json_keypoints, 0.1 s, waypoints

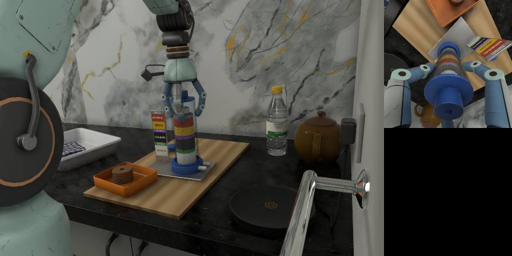R 523 -102 180, -1 -1 -100, 100 -1 -1, 62, tips 0 -38 146, 35 20 146, -34 20 146. Base. Camera -265 -252 369, 95 16 -28, 14 -99 -7
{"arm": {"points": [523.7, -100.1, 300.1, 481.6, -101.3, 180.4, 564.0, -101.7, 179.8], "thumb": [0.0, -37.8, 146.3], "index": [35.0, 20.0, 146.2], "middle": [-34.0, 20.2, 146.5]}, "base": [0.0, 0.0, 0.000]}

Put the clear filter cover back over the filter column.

{"arm": {"points": [522.9, -100.8, 290.1, 488.5, -100.9, 170.1, 557.1, -102.1, 170.0], "thumb": [0.0, -25.2, 143.3], "index": [17.2, 11.5, 141.2], "middle": [-16.9, 9.9, 141.4]}, "base": [0.2, 0.0, 0.000]}
